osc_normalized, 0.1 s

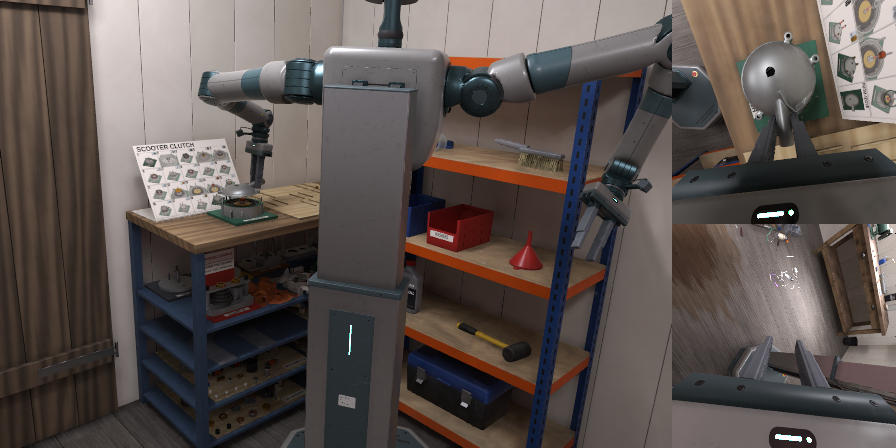R 17 -529 1044, -64 30 -71, -31 74 60, 42. L 552 617 985, -11 5 -99, 57 82 -2, 26. Base. Camera -1436 -339 1470, 92 29 -28, 31 -95 4

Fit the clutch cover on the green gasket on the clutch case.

[0.001, -0.002, -0.001, 0.000, 0.000, 0.000, 0.33, 0.022, 0.001, -0.004, 0.006, 0.004, 0.028, 1.00, 0.000, 0.000, 0.000]
